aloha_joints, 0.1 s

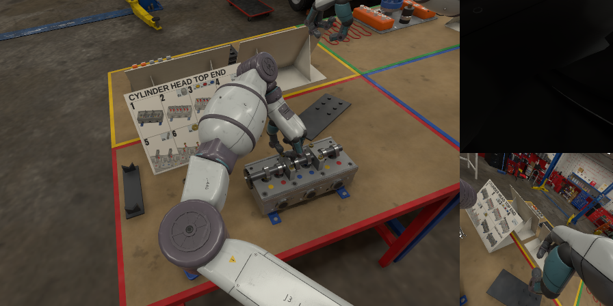R joints 151 51 -87 92 89 -81 31, 797 -258 363, -1 0 -100, 98 20 -1, 13, tips 24 35 134, 26 82 135, 9 55 92. L joints 128 25 -82 84 130 -109 -98, 667 21 154, 0 0 -100, 98 21 0, 0, tips 26 -44 134, 27 -71 136, 9 -56 79. Torso joints 330. Base. Camera 303 428 752, 58 -35 -73, -59 -80 -9
[2.237, 0.438, -1.426, 1.475, 2.275, -1.902, -1.717, 0.00, 0.026, -0.044, 0.134, 0.027, -0.071, 0.136, 0.009, -0.056, 0.079, 2.633, 0.894, -1.525, 1.609, 1.557, -1.422, 0.547, 0.11, 0.024, 0.035, 0.134, 0.026, 0.082, 0.135, 0.009, 0.055, 0.092, 0.330, 0.000, 0.000, 0.000]

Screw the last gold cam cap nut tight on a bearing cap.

[2.234, 0.450, -1.425, 1.480, 2.275, -1.891, -1.701, 0.00, 0.026, -0.043, 0.134, 0.027, -0.070, 0.136, 0.009, -0.056, 0.078, 2.634, 0.892, -1.525, 1.609, 1.556, -1.423, 0.548, 0.11, 0.024, 0.034, 0.134, 0.025, 0.083, 0.135, 0.009, 0.055, 0.092, 0.330, 0.000, 0.000, 0.000]
